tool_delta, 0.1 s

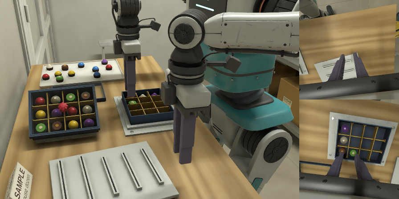R -62 407 888, 0 100 0, 23 0 -97, 37. L 68 388 531, 0 100 0, 22 0 -97, 28. Base. Camera 475, 0 45 90, 100 0 0

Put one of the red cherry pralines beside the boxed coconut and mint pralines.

R495454493500500500500 L500500500500500500500 B500500500
